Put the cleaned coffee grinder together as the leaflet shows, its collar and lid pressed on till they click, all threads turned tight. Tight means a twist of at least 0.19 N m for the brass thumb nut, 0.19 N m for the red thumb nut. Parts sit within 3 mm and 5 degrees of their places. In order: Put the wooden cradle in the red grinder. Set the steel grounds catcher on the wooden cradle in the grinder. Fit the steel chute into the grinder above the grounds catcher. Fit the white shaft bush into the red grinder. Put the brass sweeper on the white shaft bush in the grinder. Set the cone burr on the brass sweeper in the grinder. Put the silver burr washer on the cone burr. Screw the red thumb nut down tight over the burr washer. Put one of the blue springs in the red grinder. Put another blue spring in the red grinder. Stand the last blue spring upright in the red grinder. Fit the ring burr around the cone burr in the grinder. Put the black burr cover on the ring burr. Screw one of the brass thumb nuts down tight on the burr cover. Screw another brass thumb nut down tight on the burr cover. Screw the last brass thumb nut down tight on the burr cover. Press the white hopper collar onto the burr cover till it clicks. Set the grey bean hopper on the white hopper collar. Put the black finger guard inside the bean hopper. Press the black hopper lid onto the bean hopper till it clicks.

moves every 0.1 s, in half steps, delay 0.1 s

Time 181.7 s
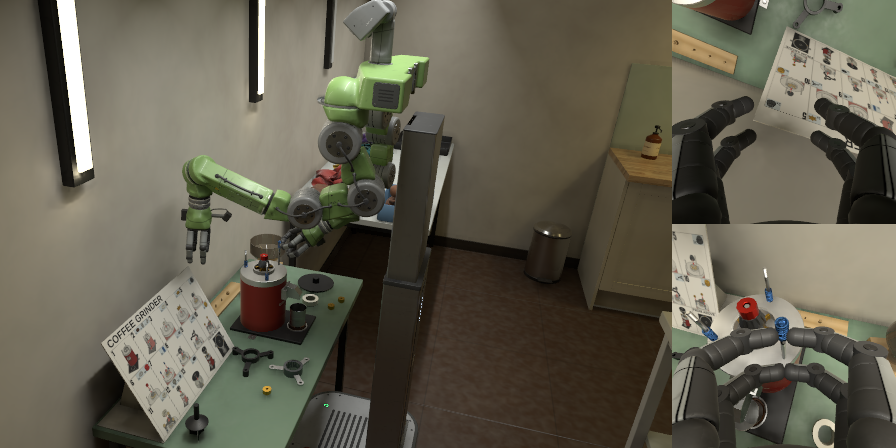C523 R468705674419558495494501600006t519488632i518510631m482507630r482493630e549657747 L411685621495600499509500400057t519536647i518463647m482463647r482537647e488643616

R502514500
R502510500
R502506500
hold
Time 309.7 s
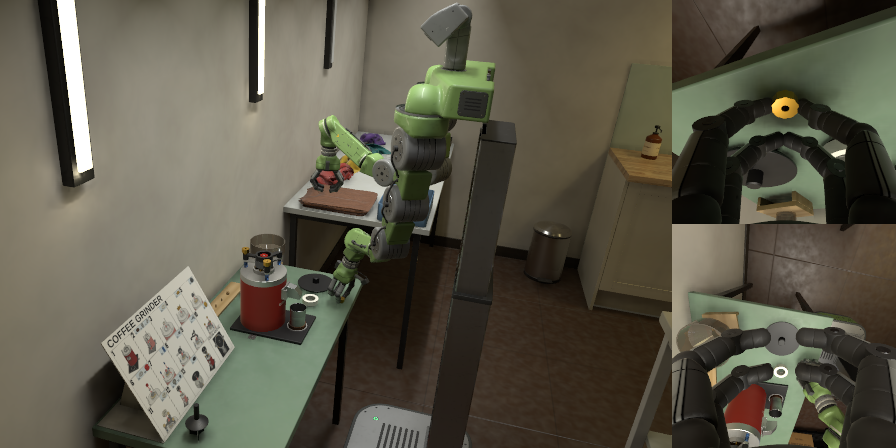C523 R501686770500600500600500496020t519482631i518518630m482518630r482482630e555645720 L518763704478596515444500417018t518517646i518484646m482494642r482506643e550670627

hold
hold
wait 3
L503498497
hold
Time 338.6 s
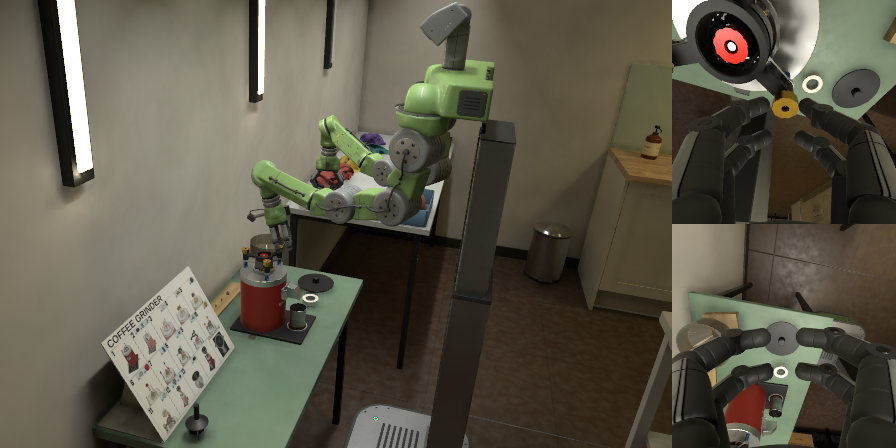C523 R501686770500600500600500496020t519482631i518518630m482518630r482482630e556645720 L469700674527596504483501598027t518521647i518479647m482481646r482520646e516644628

L494500508500384500500m500499500
L493500504502384500500
L490498502500384500500
L490500500500384500500
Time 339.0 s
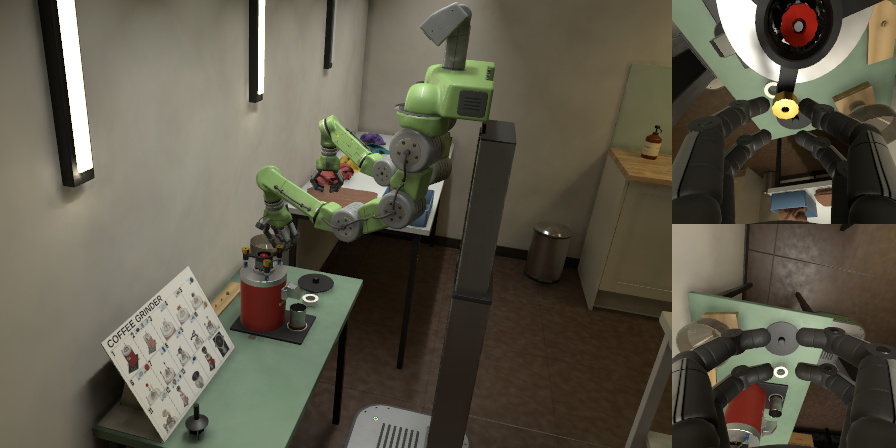C523 R501686770500600500600500496020t519482631i518518630m482518630r482482630e556645720 L467700677514596523416500554027t518521646i518479647m482479647r482520646e523655622

L490498500500384500500
L491500498500384500500
L490500494500384500500
L490498492502384500500
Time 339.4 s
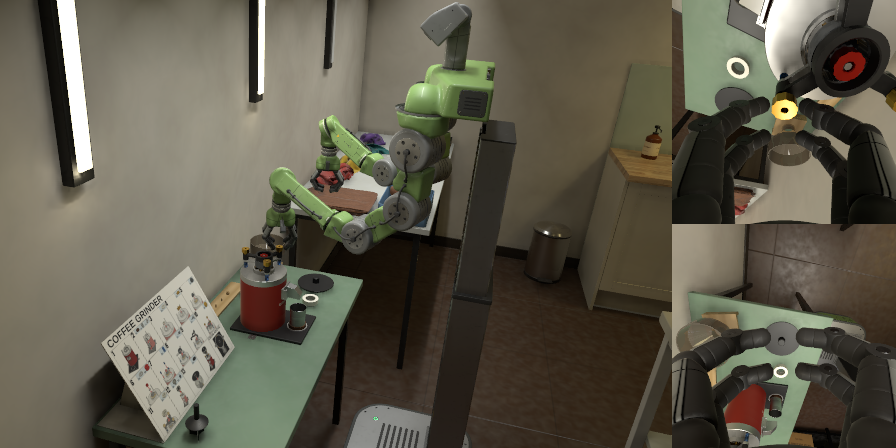C523 R501686770500600500600500496020t519482631i518518630m482518630r482482630e556645720 L464700677493596526404500474027t518521646i518479647m482479647r482520646e530661619

L491500490502384500500
L493500487500384500500
L497498486500382500500
L499498486500384500500
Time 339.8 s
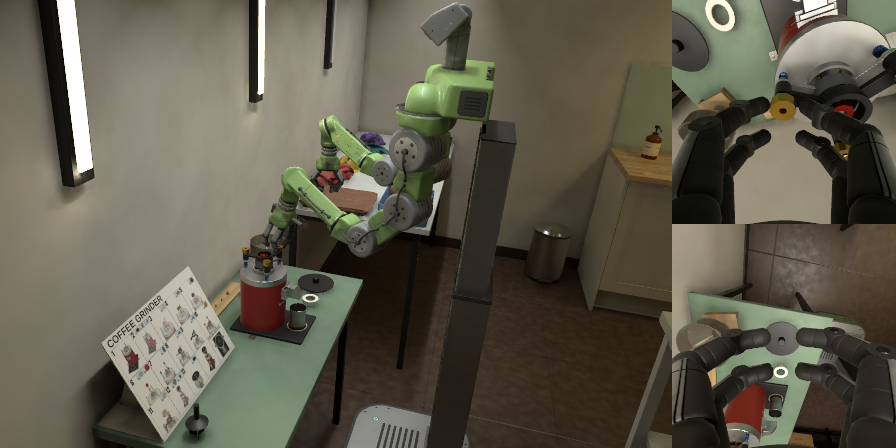C523 R501686770500600500600500496020t519482631i518518630m482518630r482482630e555645720 L462700675476596513455500411027t518521646i518478647m482479647r482520646e534663620

L501498487500384500500
L503498487500384498500
L507500486500384498500
L509500488500384500500
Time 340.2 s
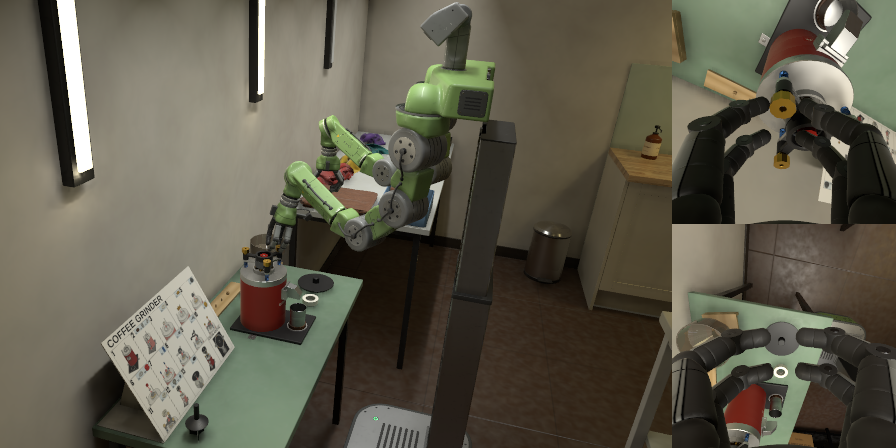C523 R501686770500600500600500496020t519482631i518518630m482518630r482482630e555645720 L462700672475596491536500407027t518521646i518478647m482479647r482520646e531661626

L510498490498392500500
L508498492500428500500
L505498495500466500500t500498500i500504499m500503500r500498500
Lt500496500i500506499m500505500r500495500
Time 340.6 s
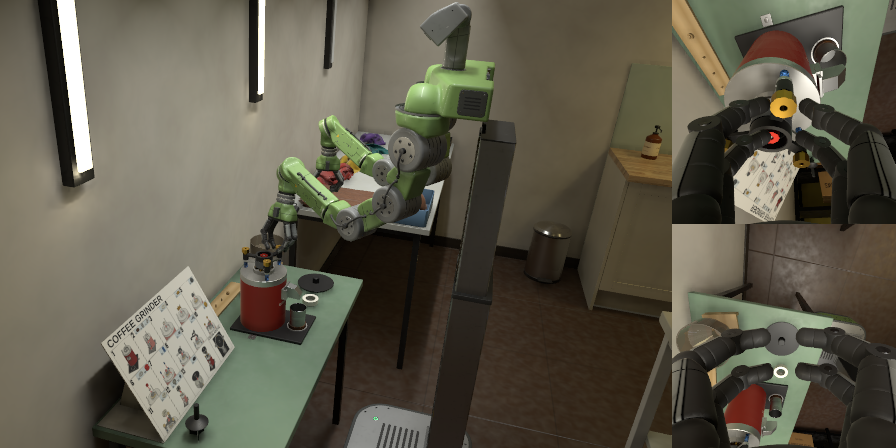C523 R501686770500600500600500496020t519482631i518518630m482518630r482482630e556645720 L463700670487596476588500453027t518521646i518478647m482479647r482520646e525657632

Li500506500
Lt500496500i500499500m500504500r500496500
L502498498t500497499i500506498m500505498r500496498
Lt500492497i500515494m500512495r500488495
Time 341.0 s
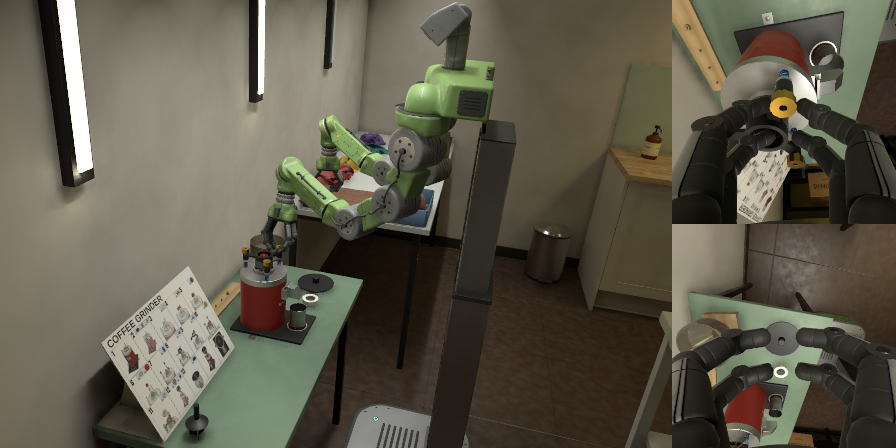C523 R501686770500600500600500496020t519482631i518518630m482518630r482482630e556645720 L464700670488596475590500457022t518518647i518481647m482484647r482516646e525657632

Lt500486494i500524490m500519491r500481491
Lt500486494i500524490m500517492r500483492
Lt500484494i500525490m500513495r500488495
Li500524490m500512495
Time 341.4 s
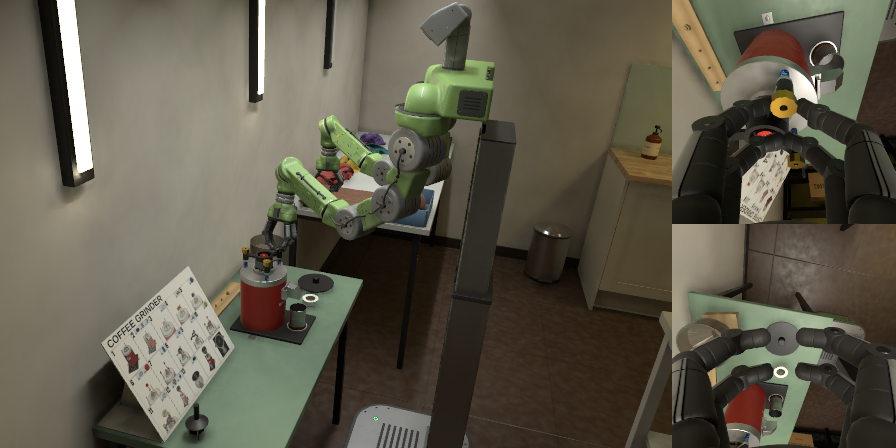C523 R501686770500600500600500496020t519482631i518518630m482518630r482482630e556645720 L464700670488596475590500457018t518517646i518483646m482494642r482506642e525657632

Lt500486495i500520492m500509497r500492497
Lt500491497i500514495m500502499r500498499
Lt500493497i500512496m500499500r500499500
L502498498500508500500t500494498i500510497m500498501r500501501
L498498500500548500500t500494498r500501501
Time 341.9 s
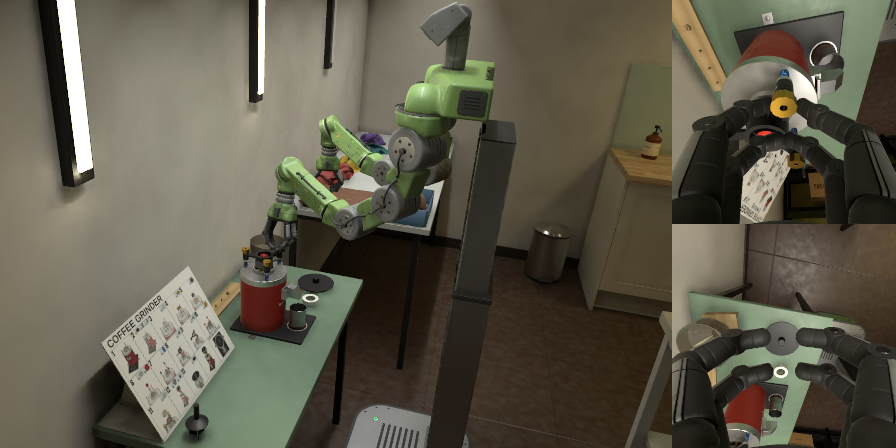C523 R501686770500600500600500496020t519482631i518518630m482518630r482482630e556645720 L464700670488596475590500457019t518517646i518482647m482494643r482507643e525657632

L495500503502592500500
L495500505502616500500i500511496m500501499r500499499
L497498507500620500500t500492497i500513496m500503499r500498499
L500500510500620502500t500492497i500515495m500504498r500496498
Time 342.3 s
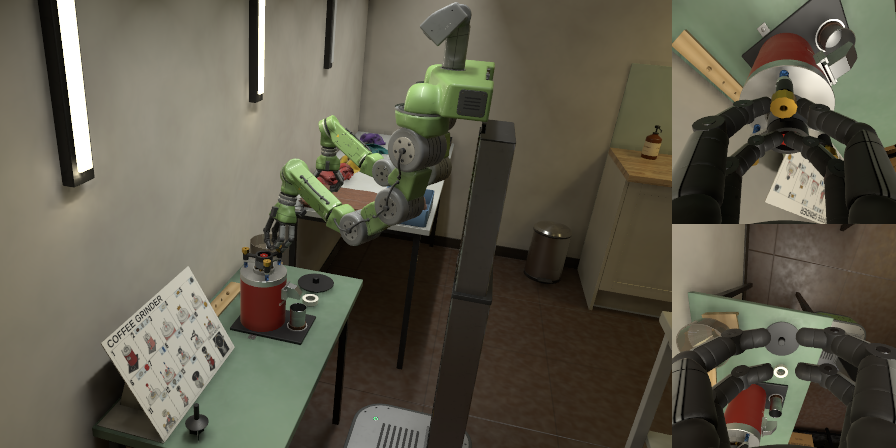C523 R501686770500600500600500496020t519482631i518518630m482518630r482482630e556645720 L462700671478596485555500417020t518517647i518482647m482492644r482508644e529660628

L502500510500622502500t500491497i500517494m500505498r500495498
L504500509502622500500t500490496i500518493m500506497r500494497
L508500508500620500500i500519492m500506497r500494497
L510498508500620500500i500517493
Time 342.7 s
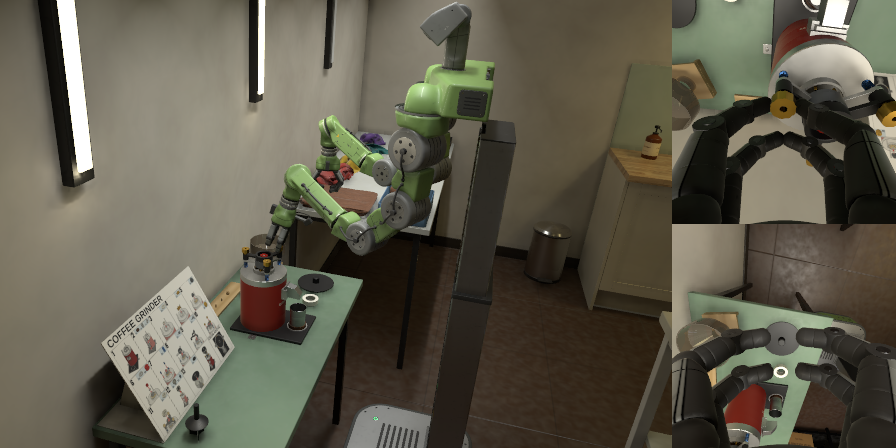C523 R501686770500600500600500496020t519482631i518518630m482518630r482482630e556645720 L461700675474596508472500404019t518516646i518482647m482494643r482506643e533663621

L512498506502622500500m500505498r500496498
L515498503502622500500r500495498
L516498498502622500500t501489495i500518493m500506497r500494497
L516498496500620500500
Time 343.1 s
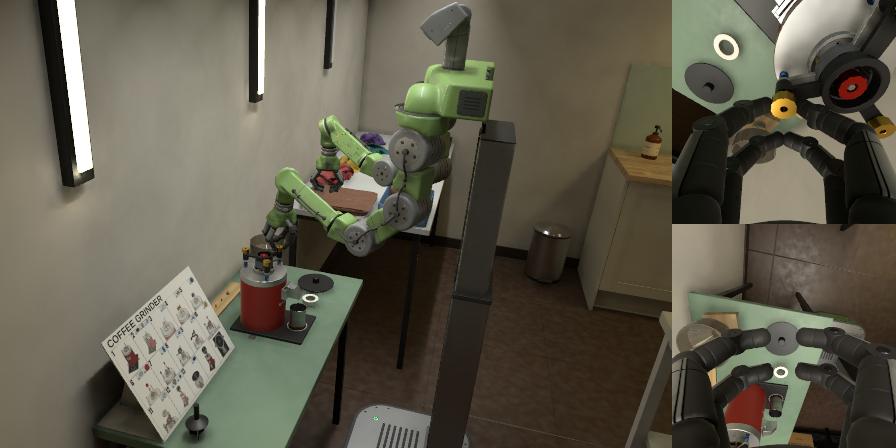C523 R501686770500600500600500496020t519482631i518518630m482518630r482482630e556645720 L464700677489596525409500459018t518517646i518482647m482494643r482506643e531662618

L515498494500620500500t501487495i500519493m500508497r500492497
L514498491500620500500t500485494i500521491m500510495r500490495
L514498489500620500500t500483493i500522490m500512494r500488494
L511498485500622500500m500511494r500489494e459442528
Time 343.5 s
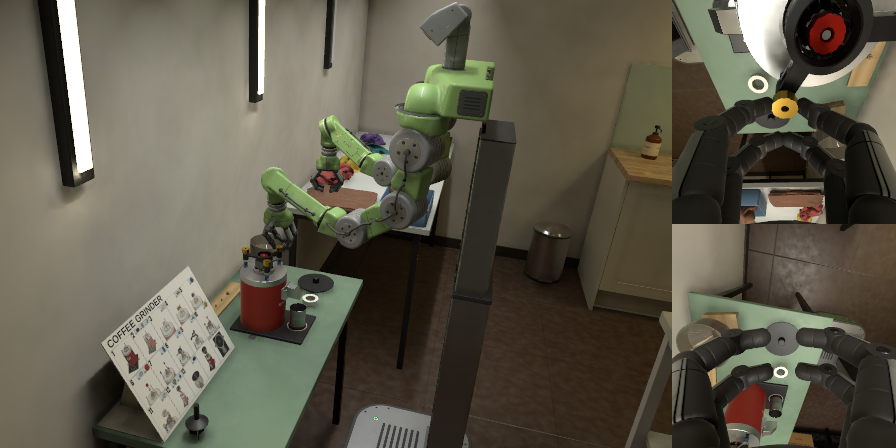C523 R501686770500600500600500496020t519482631i518518630m482518630r482482630e556645720 L467700677511596525410500543018t519518646i518483647m482494643r482506643e524656621

L509498486500614500500t500488495i500516493m500508496r500492496
L506498488500576500500t500496499i500506498m500503499r500497499
L502498491500534500500t500501500i500499500m500499500r500501500
L501498496500506500500t500501500i500499500m500499500r500501500
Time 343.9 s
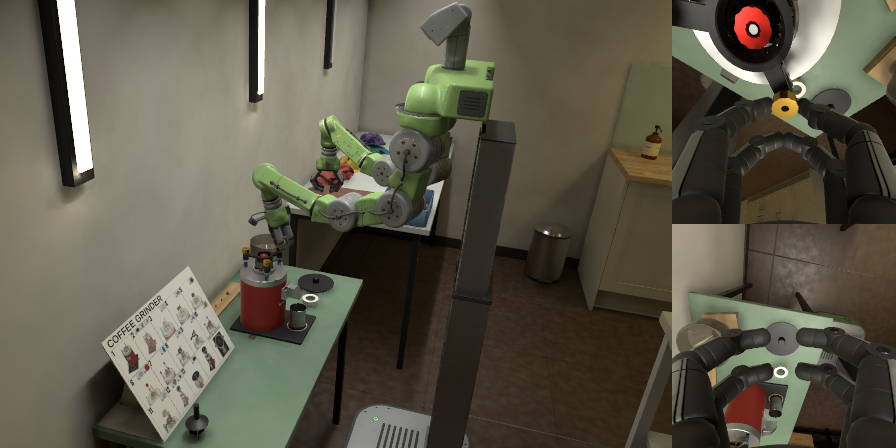C523 R501686770500600500600500496020t519482631i518518630m482518630r482482630e556645720 L469700675525596510463500593019t518518646i518483647m482494643r482506643e518647626

L502498498500488500500t500502500i500498500m500498500r500502500
L500498500500454500500t500502500i500498500m500498500r500502500
L497498503498418498500t500502500i500497500m500497500r500503500
L495498505500400498500i500498500m500498500r500502500
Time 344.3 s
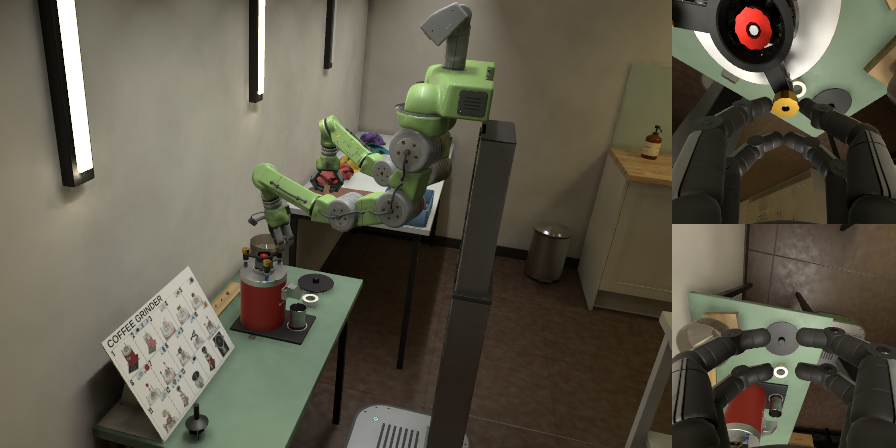C523 R501686770500600500600500496020t519482631i518518630m482518630r482482630e556645720 L469700675524596513454500589024t518521647i518481647m482492643r482508643e518648625

L495500505500398500500m500496501r500504501
L493500504500398500500m500493502r500506502
L492498502500398500500t500499500m500492502r500508502
L492498500500396500500m500493502r500507502
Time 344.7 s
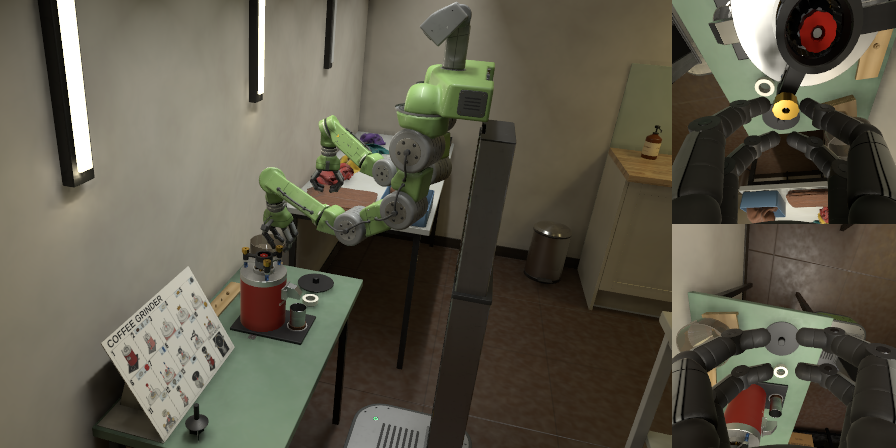C523 R501686770500600500600500496020t519482631i518518630m482518630r482482630e556645720 L467700677510596525407500536027t518522647i518479647m482488644r482512644e524656621

L491498498500402500500m500495502r500506502
L493500497500434500500
L497500497500468500500t500497500i500503500m500501501r500499501
Lt500495500i500505500m500504500r500496500
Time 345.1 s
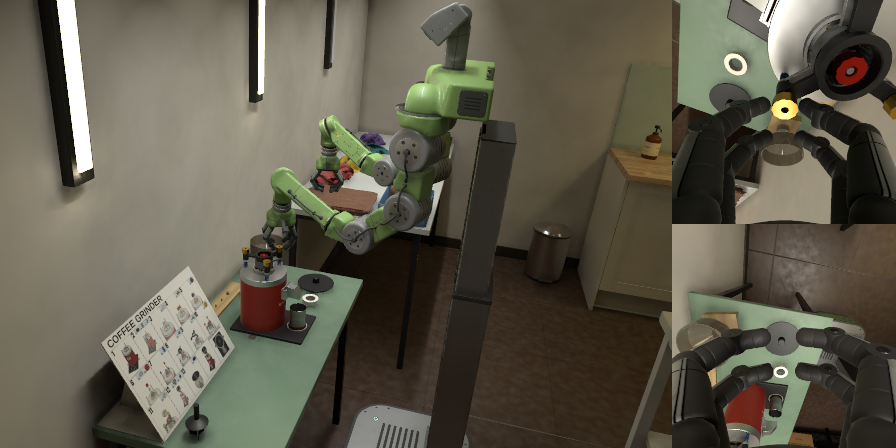C523 R501686770500600500600500496020t519482631i518518630m482518630r482482630e555645720 L464700677493596526404500474026t518521647i518479647m482481646r482520646e530661618

L502498498t500495500i500505500r500495500
Lt500496498i500507498m500506498r500494498
Lt500490496i500515494m500513495r500487495
Lt500485493i500523489m500520491r500481491
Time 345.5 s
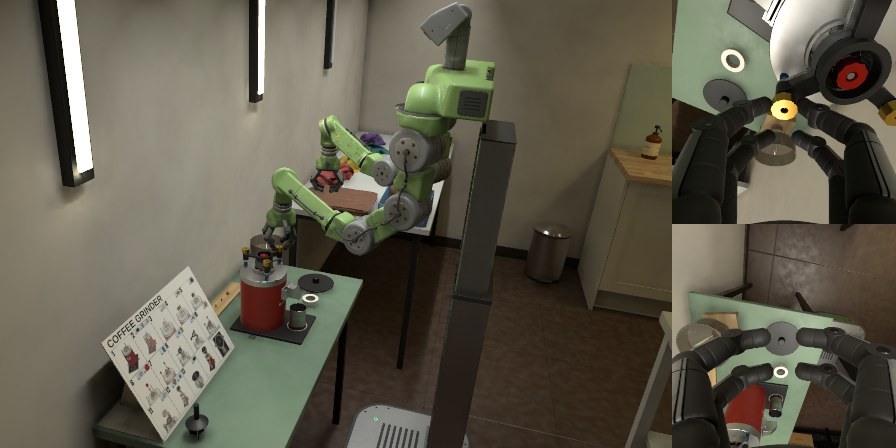C523 R501686770500600500600500496020t519482631i518518630m482518630r482482630e555645720 L464700677492596526405500469021t518518647i518481647m482485646r482515646e530661618

Li500523489m500517492r500484492
Lt500483493i500524489m500513494r500488494
Li500524490r500489495
hold
